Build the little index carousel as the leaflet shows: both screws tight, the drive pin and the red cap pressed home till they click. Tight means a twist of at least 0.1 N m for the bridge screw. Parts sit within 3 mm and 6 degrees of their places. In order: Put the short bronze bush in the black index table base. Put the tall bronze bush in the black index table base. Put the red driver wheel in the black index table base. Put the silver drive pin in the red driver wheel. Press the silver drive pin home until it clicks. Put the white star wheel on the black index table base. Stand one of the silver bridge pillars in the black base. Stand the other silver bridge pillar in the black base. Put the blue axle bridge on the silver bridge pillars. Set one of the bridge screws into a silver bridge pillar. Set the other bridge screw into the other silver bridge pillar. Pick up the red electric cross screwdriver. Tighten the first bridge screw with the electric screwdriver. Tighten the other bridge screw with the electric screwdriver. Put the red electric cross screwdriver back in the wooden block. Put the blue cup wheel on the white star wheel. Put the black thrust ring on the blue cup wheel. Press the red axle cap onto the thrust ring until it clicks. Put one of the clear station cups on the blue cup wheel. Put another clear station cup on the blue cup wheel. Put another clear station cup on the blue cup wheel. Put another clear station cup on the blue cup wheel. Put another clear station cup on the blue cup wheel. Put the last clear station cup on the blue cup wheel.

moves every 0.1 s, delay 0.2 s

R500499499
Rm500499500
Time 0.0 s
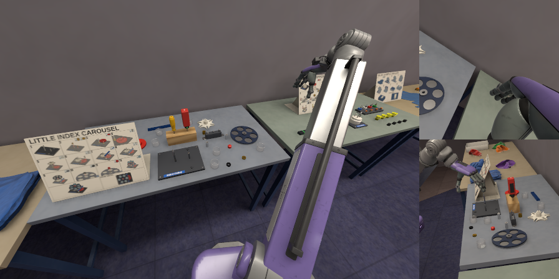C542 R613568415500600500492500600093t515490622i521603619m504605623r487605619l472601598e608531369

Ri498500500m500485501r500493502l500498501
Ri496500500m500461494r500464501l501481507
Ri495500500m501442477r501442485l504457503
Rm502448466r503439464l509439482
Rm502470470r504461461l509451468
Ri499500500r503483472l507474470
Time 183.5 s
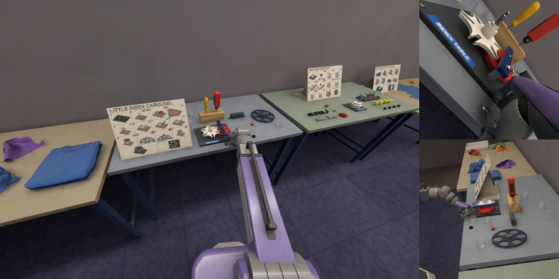C542 R538664417519598510471496596000t517540604i520553603m506533578r492529571l483531561e540617361

R502490500t500503498i500499499m500501499r500501498l500500502
R502489500m500501502r500501500l500500503
R502489499m500501503l500500504
R502490499m500500503r500500501
R501492500
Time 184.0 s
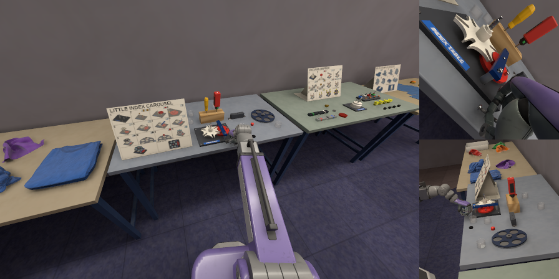C542 R539660417519598510471495596000t518540604i520553602m507533574r492529568l483531560e541614361

hold
hold
hold
R501493500
R501486502499500501500
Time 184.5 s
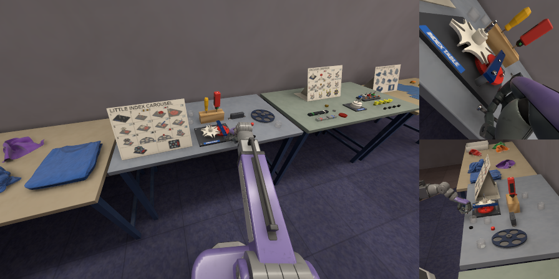C542 R539657417519598510471496596000t518540604i520553602m507533577r492529570l483531562e541611361

R500478512498499504500
R500474525497498508500
R500481540495497512500
R500492551494496515500
R499498556493495517500
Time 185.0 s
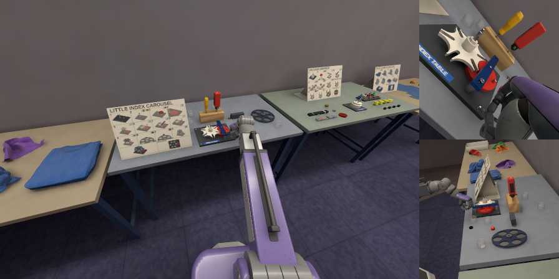C542 R539649422513599508470496595000t518540604i520553602m507533577r492529570l483531562e544604368

R499500556493496518500
R499503555493496518500t500503498
R499508552493496516500i500498499m500500499r500500498
R500519542494497513500t500504497m500500498r500500497l501500500
R500529529496499509500i500497499m500500497r500500496l501500499
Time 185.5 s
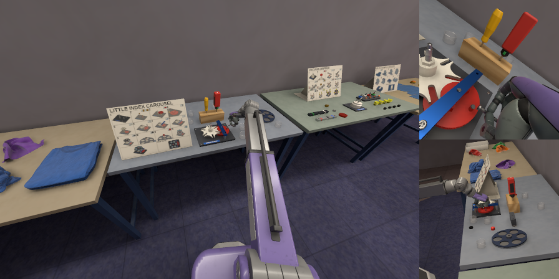C542 R537648447487599496464499593000t518540604i520553602m507533577r492529570l483531562e556603403

R500528514499500505500m500500497l501500498
R500519504500500502500r500500496
R501509499
Rt500503498i500498499l500500501
Ri500499499m500500502r499500500l500500502
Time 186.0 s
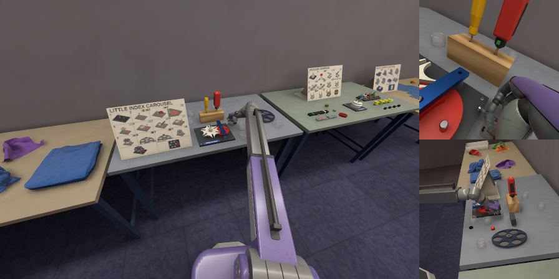C542 R536659463471595487460501592000t518540603i520553603m507533574r492529567l483531559e561614420

Rm500500503r499500502l500500503
Rm500500503l500500504
R500500499m500500502
R500503499
R500504499
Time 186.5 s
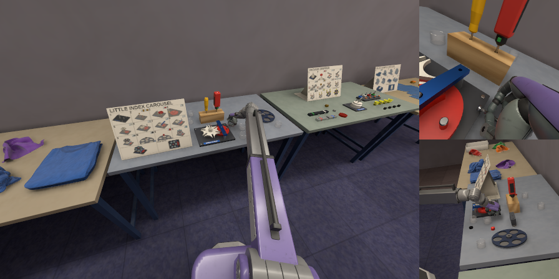C542 R536660463471595487461501592000t517540603i520553603m507533576r492529569l483531561e562615420

R500504499
R500503499
hold
hold
hold
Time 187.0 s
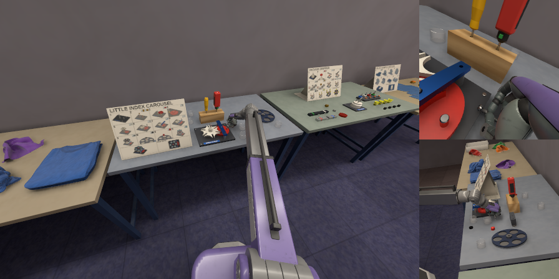C542 R536662463471595487461501592000t517540603i520553602m507533577r492529570l482531562e561617420

R500499499
Rl501500500
Rt500501500i500499500r500500499
Rt500499500i500501500r500500501l500500501
Rr500500501l500500501
Rt500498500r500500499
Ri500502501r500500499
Rt500496501i499503501
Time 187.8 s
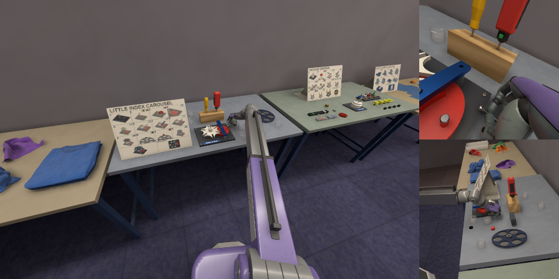C542 R536662463471595487461501592000t517540603i520554602m507533577r492529571l482531563e561617420

Rt500493501i498508502m500501503r500500502l500501502
Rt500495500r500501503l500501504
Ri499505501m500501503r500501506l500502504
Rm500501503r500501503l500501502
Rm500501503r499501503l500501502
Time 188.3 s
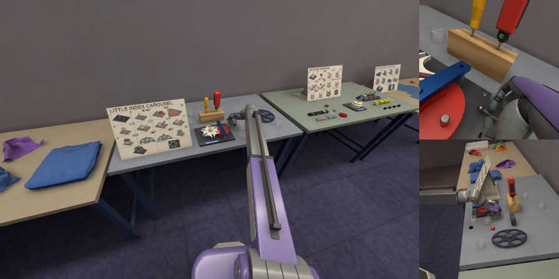C542 R536662463471595487461501592000t517533604i518562604m507534580r492530573l482531565e561617420

Rt500500501m500501503r499501502l500500504
Rm499501503
Rm499501503l500500502
Rm500501503l500500502
R501498499501500499500
R501498499502500497500
R500498499503500494500
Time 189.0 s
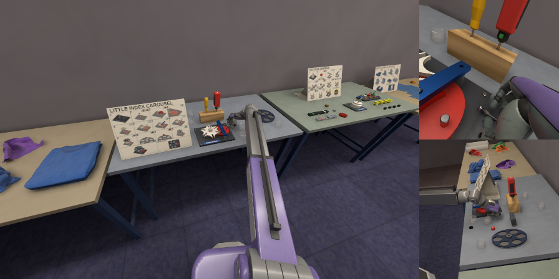C542 R536662463471595487461501592001t517533604i518563605m506536586r491531578l482532570e561617420

R499498500504500490500
R499498499506500486500
R499498499507500484500
R500498498508500483500
R499499499508500483500
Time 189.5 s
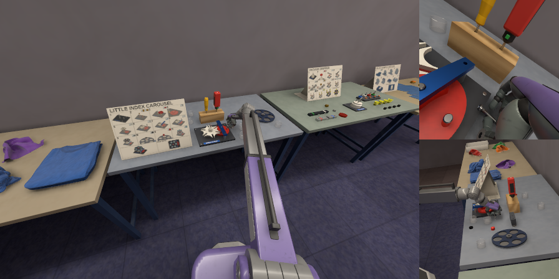C542 R536662463487599494461500592001t517533604i518563605m507536586r491532578l481532570e556614417

R499500499507500482500
R499500499507501482500
R499500499507501483500
R499500498507500485500
R500500498506500487500
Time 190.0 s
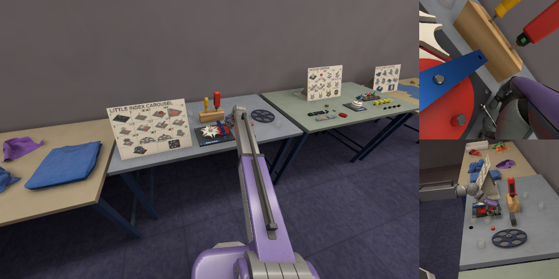C542 R537662463518598507461500592001t517533604i518563605m507536586r491532578l481532570e543614411

R500500499504500491500
R500500499502500495500
hold
hold
hold
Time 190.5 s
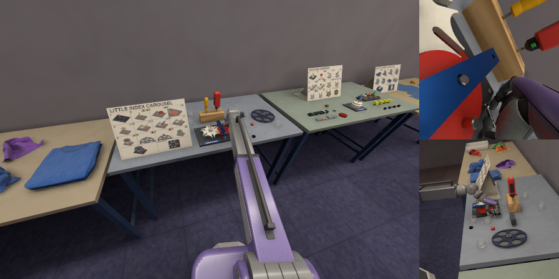C542 R537663463534593514461500592001t517533604i518563605m507536586r491532578l481532570e535616407

hold
R501499499t500502500i500498500
Rt500505500i501495499
hold
Ri501495499
Rt500502500i500495499
Ri500495499
Ri500499500
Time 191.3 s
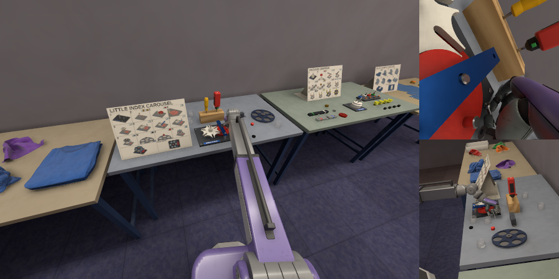C542 R537663463534593514461500592000t517538604i519557604m507536586r491532578l481532570e535616407

Rt500500498i500499498l501500500
Rt501502497i501497498m500498496r501499496l502500497
Rl502499496
Rt501504498i501496498m500498496r500499496
Rm500498496r500499496l501499496
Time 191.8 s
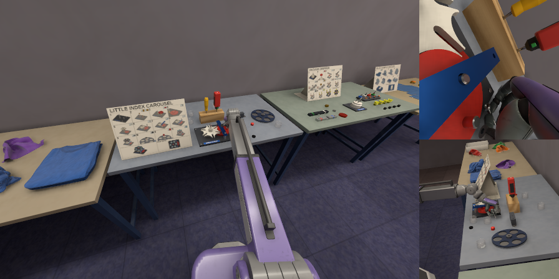C542 R537663463534593514461500592000t517538603i519555603m507536586r491531577l482532570e535616407

Rm500498496r500499496l501499496
Rm500499496r500499496
R501497499m500499496r500499496l501500497
R502494499m500499496r500499496
R503491499
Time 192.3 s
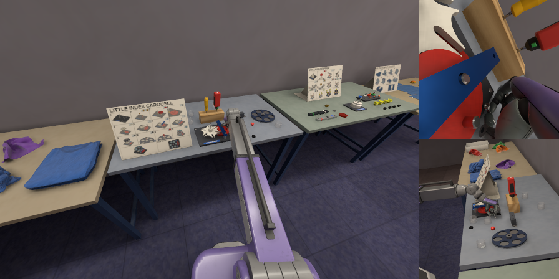C542 R537663463534593514461500592000t518539603i520554603m507532578r492530571l483530563e535616407

R503490499m500500497r500500496l501501498
R503489500
R503487500
R503489500m500501499r500500497
hold
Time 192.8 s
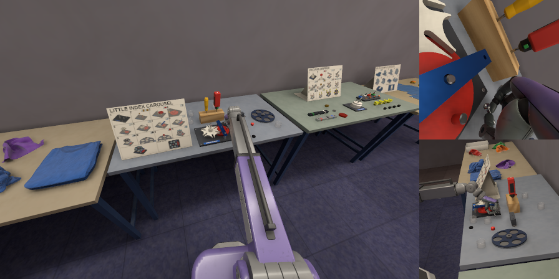C542 R539659464534593514461500592000t518539603i520554603m507532574r492529567l483531559e536613407

R501498499
hold
R500498499
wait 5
R499497499499500502500
R497495499498501505500
R494491499496502509500
